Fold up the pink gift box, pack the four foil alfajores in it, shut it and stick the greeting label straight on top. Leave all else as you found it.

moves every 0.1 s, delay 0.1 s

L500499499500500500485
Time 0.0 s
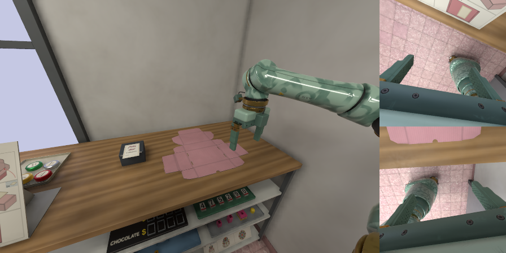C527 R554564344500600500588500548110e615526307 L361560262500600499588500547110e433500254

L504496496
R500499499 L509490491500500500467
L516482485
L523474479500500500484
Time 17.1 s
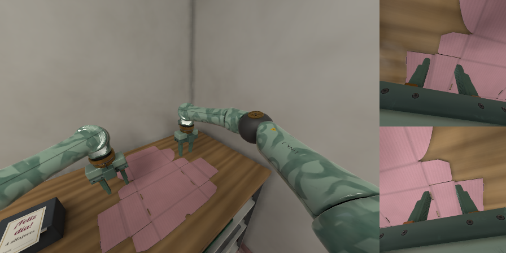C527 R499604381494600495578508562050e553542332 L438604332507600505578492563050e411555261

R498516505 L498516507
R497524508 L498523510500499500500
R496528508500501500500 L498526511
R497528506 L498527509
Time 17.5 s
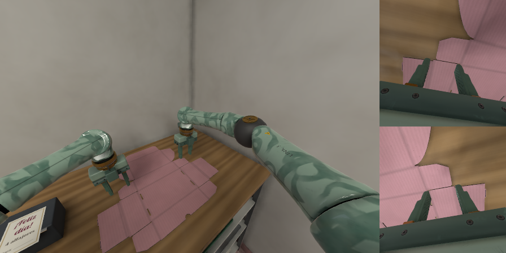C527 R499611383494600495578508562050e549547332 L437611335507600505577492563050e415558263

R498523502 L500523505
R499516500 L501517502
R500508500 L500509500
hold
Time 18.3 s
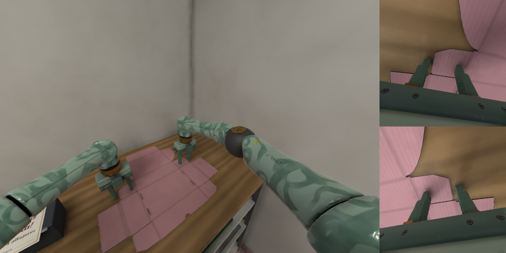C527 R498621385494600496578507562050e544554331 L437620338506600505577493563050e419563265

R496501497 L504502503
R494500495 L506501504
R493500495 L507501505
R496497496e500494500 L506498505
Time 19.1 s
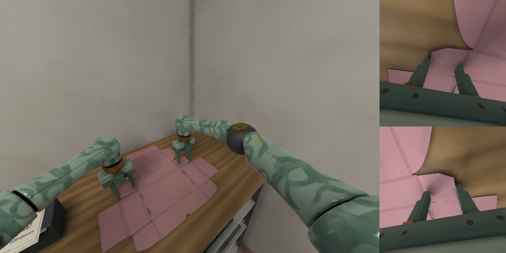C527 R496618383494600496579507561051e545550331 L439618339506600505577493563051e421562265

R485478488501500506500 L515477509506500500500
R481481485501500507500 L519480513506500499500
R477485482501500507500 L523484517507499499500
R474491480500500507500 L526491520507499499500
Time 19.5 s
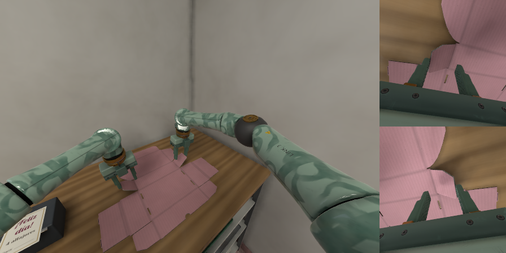C527 R492608381488599500578510561051e551544332 L442608343503599512577490563051e421557267

R472498478499501508500 L528498522507499498500
R473507480498501509497 L528506521508499496497
R477513483497501510500 L525513520509499494500
R482519487495501510489e506511501 L520520516509499493489
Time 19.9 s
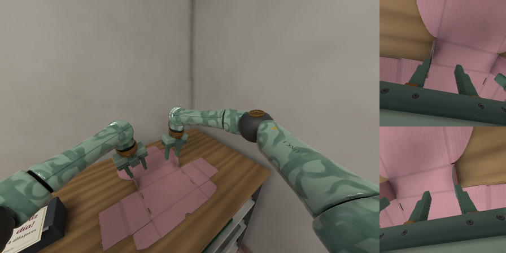C526 R481603373478598502578516561047e553542333 L452603352503598522576484563047e429555271

R489524492494500509500 L513527511507499492500
R492518494494500509492 L508520507507500491492
R496514495494500509500 L505514501507500492500e486514492
R498514497495500508500 L503514500506499493500e486512491
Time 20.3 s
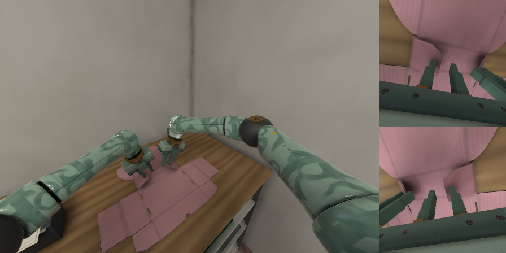C527 R476611368466594495575530559028e555547332 L458611355513594532573470561028e429561269

R499514498496500506500 L502514501505499494500
R499510499 L501510501503500496500
R500504499499500501500
R500502499
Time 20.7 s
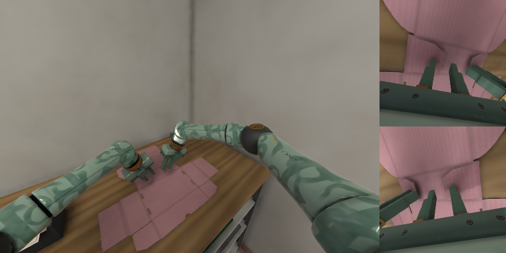C527 R475616367458590490572540557028e556553332 L459616356520590539570459558028e425566266

hold
hold
R503495497501500497500 L502495496497500502500
R508487494503499493504 L503487490494501505505
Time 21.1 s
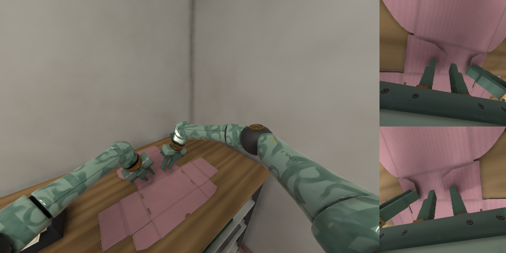C527 R475616367458590489572540556028e556553332 L459616356520590539570459558027e425566266

R520478492504499490500 L503478478491502507500
R532475491504499489505 L501475466490501507503
R542480491502499490500 L498480457490501505500
R547488491501499491504 L497488452491501503504
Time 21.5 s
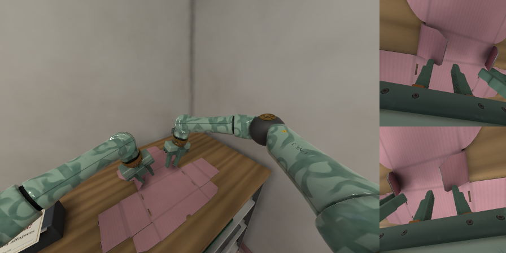C527 R485608364471596494576527560037e562544333 L460607346512595527574473561036e422560266

R548495488500499492500e536487494 L499495450492501503500
R548499484500499492504e536488492 L503499449492501503504
R548502480500499493500 L507502449492501502500
R546504478499499493504 L510504449492501502504
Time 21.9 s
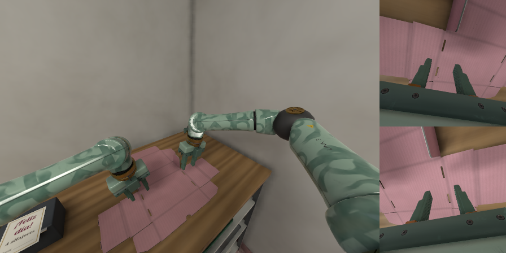C527 R505606359482598496578517561045e577539330 L461606325509598517576482563044e411557260

R545505477499499493500 L511505450492501502500
R543506477500499493500 L511505452493501502500
R535505480500499494500 L510505461494501501500
R526504485499500495500 L508504471495500501500
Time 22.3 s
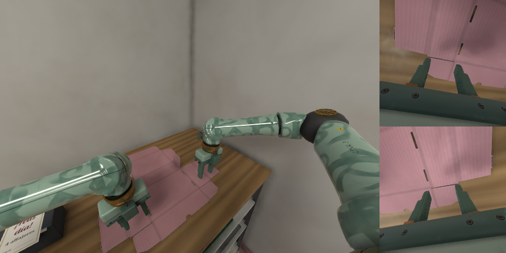C527 R524609350491599496578510562049e592538325 L466608305507599509577489563048e405554256

R514502492 L504502484
L501500494499500500503
R500500499
hold
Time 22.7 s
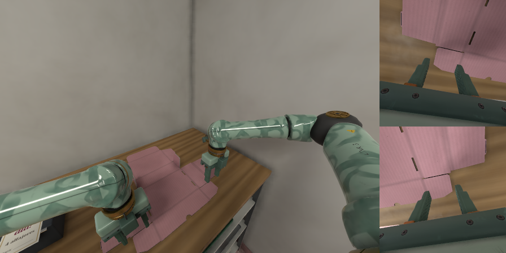C527 R529609347494600495579508561049e598539323 L467609299506600506577492564051e404553256

hold
hold
R501506499 L501506499500501500500
R502513498500499500500 L503513499
R503521497 L504521499500501500500
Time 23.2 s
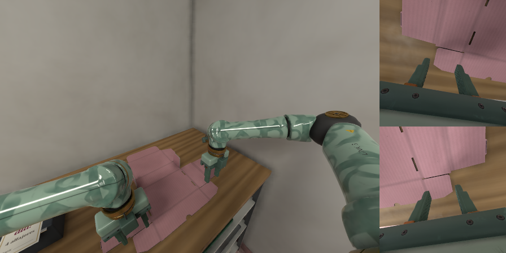C527 R529610347494600495579508561049e597539323 L467610299506600505577492563051e404554256

R502525496 L504525499500501500500
R500521497 L503521500500501500500
R499513499 L502513500
R500505499 L501506499
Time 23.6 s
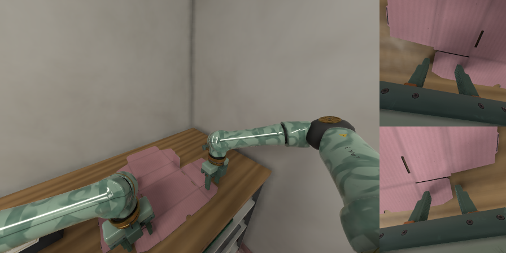C527 R529620346494600495578508562049e597543324 L469619299506600505578492562051e406560256

hold
hold
R498501497 L502501501
R496500496 L504501503
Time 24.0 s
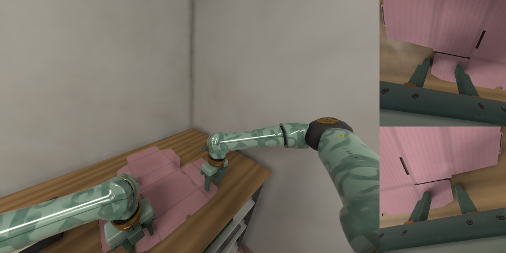C527 R529621346494600495578507562049e597544324 L469621300506600505578492562051e406561256

R495500495 L506501504e505505503
R495499496 L506500505
R496494497 L505496504
R496489496499500502500 L505490504502500498500
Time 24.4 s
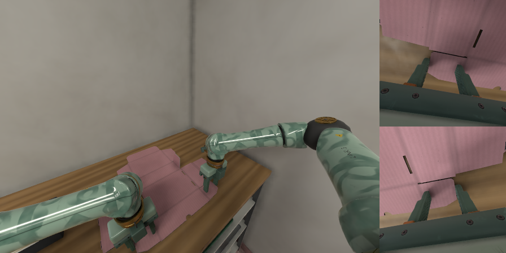C527 R528621345495600495578507562050e596543324 L470621301505600504578493562052e408561258

R494483494498500503500 L506483504502500497500
R491480492e500489499 L508479505502500497500
R487479490497499503500 L512478508503500496500
R484480487497499504500 L516478512503500496500
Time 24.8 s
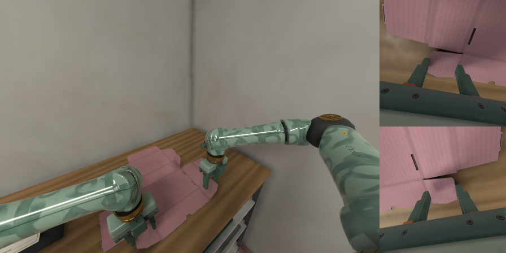C527 R527615344494600495578507562050e596541324 L471615302506600505578492562053e408557258

R479483483497500505500 L521482516503500496500
R476488481496500505500 L525487519503500496500
R474495480495499505500 L527494521504500495500
R474502480495499505500 L527502521504501494496e517513509
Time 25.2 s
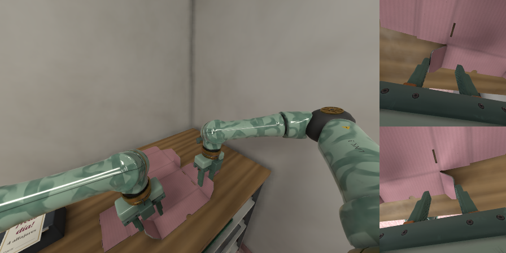C527 R520605339491599494578511561049e593536325 L478606308509599507577489562052e413552263

R476509481494500507500 L526510520505501492500e513522506
R479514483493500508488 L523516517506500491489e508527502
R486520488492500509500 L516522512506500491500
R490521492493500509492 L510522508506500491492
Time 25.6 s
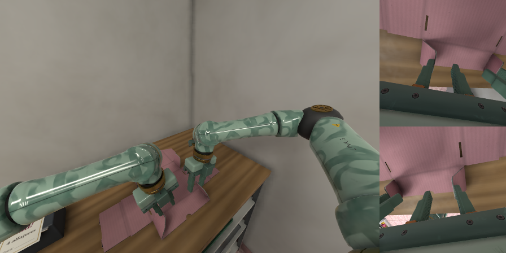C527 R510606331484598487577521561036e589537327 L488605315517598514577478561036e420556266

R494516494494500509500 L506516503507500491500
R497515496494500508500 L504515500507500491500
R499514498495500507500 L502515501505499493500
R499512499497500505500 L502513501503500496500
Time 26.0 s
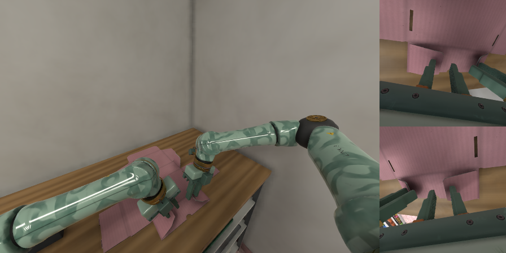C527 R507614328472593478573536558028e591544327 L491613317528593522573464558028e417567262

R500507499 L501507500502500498500
hold
hold
hold
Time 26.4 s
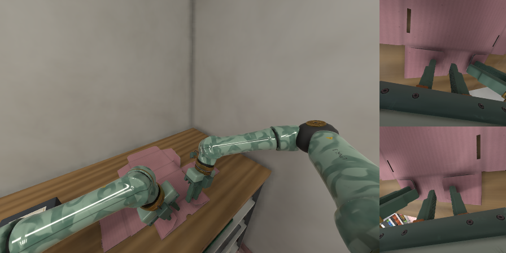C527 R507617328468592475572540557028e592547326 L491616318532591526572459557028e416571260

R499493502502500497500 L498494501497500503500
R499485507504500494505 L493486503495500505504
R501478519506500492500 L481479503494500508500
R505477531507500491504 L468476502493500509504
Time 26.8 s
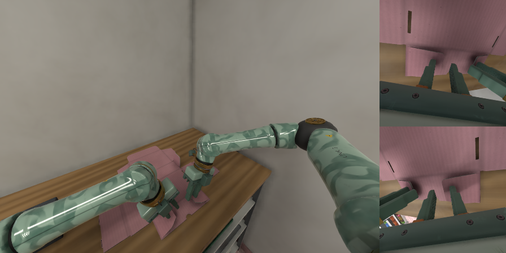C527 R507614329472593478573536558032e590544327 L490614318528593522573464558032e417567262

R510480540506500492500e490482502 L459480500494500508500
R514487544505500494504 L454487497495500506504
R517494545504500495500 L451494493496500505500
R520499544504500495504 L451498491496500504504
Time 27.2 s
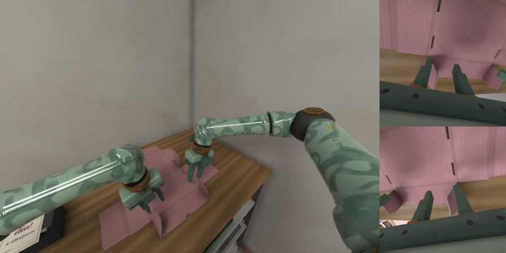C527 R510606345482597486576523561040e587538328 L474606318518597514576477561040e411557261

R524504543504500496500 L453504488496500504500
R526508541504500496504 L454508484496501505504e477503479
R528512539504500495500 L455511482496501505500
R528513537504500495500 L457512482497500504500
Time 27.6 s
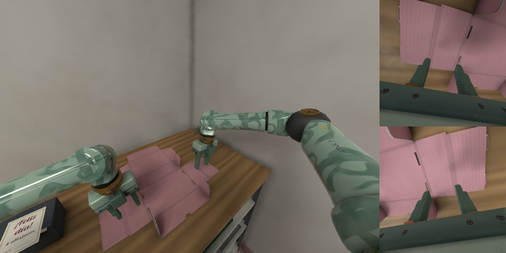C527 R520607364488599491577515562048e585539328 L454607313512599509577485561048e401556252

R524512531503500496500 L465511484497500503500
R517508522 L475508488498500503500
R509504511502500499500 L487504494
R504502503502500499503
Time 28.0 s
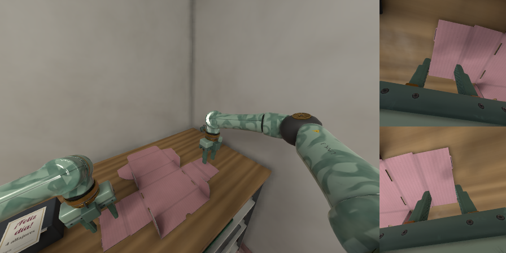C527 R529612377493600494578509562048e583543329 L439612306507600505578491562048e394558244

R501500500
R500500500500500500500
hold
hold
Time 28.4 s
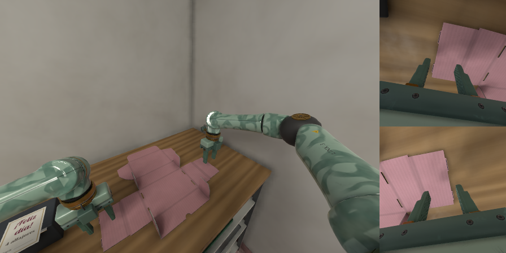C527 R530612378494600495578508562051e583543329 L438612306506600505578492562048e393558243

hold
R500504500 L500504500
R500510500 L500510501
R499517501 L500517503
R498519501500501500500 L499519504500501500500
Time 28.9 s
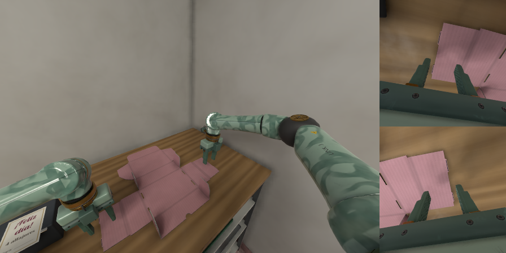C527 R530614378494600495578508562051e582544330 L438614306506600505578492562048e393559243

R499516500 L499516503
R500510500 L500510502
R500504500 L500505500
hold
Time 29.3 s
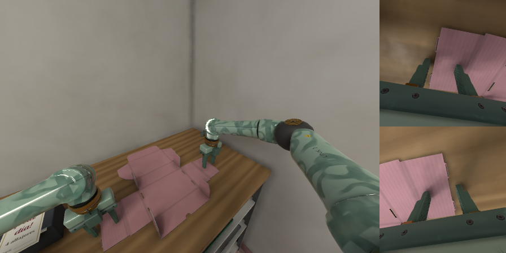C527 R530621379494600495579508561051e581547330 L437620308506600505579492561048e395563244

hold
R497501497 L503502502
R494500495 L506501504
R493500494 L508501506
